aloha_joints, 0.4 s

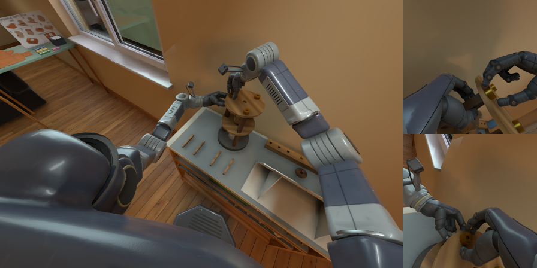R joints -4 78 -56 57 47 -76 21, 621 97 324, 0 -1 -100, 86 51 0, 36, tips 14 21 124, 24 72 125, 6 72 125, -10 40 66, -21 39 60. L joints 26 44 -30 42 113 -71 -7, 624 102 262, -21 -98 0, -98 21 0, 14, tips 15 -32 124, 24 -61 125, 7 -61 126, -10 -43 56, -22 -42 51. Torso joints 653. Base. Head 23 55. Camera 101 29 723, 53 23 -82, 39 -92 0
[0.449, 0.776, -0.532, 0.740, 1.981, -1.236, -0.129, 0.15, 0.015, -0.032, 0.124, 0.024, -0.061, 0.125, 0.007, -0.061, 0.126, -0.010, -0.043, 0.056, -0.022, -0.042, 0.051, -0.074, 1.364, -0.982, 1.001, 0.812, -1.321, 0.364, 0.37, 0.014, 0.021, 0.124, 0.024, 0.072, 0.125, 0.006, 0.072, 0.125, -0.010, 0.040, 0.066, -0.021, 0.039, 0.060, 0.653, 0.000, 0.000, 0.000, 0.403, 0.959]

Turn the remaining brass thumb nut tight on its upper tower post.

[0.449, 0.776, -0.531, 0.739, 1.981, -1.236, -0.129, 0.00, 0.018, -0.056, 0.114, 0.021, -0.048, 0.120, 0.006, -0.047, 0.119, -0.010, -0.043, 0.056, -0.021, -0.041, 0.052, -0.068, 1.359, -0.974, 0.998, 0.832, -1.313, 0.323, 0.37, 0.014, 0.022, 0.125, 0.024, 0.073, 0.125, 0.006, 0.071, 0.125, -0.010, 0.040, 0.066, -0.021, 0.039, 0.060, 0.653, 0.000, 0.000, 0.000, 0.402, 0.959]
